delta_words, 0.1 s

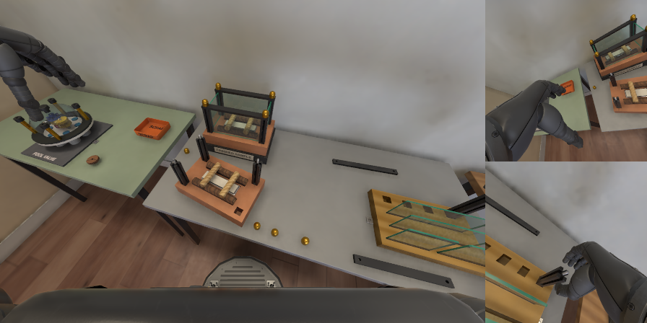R 776 464 236, 0 100 0, 27 0 96, 46, tips 15 16 124, 21 77 126, 4 77 125, -12 77 122, -27 80 110. L -358 176 302, 0 100 0, 0 0 -100, 96, tips 15 12 123, 21 -106 124, 4 -106 125, -13 -107 122, -28 -104 102. Base. Head 0 51. Camera 650, 0 78 62, 100 0 0

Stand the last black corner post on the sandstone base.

R down 23 close 8t500504500i500495500m500495500r500495500l500498500 L right 0 B500500500 E500500
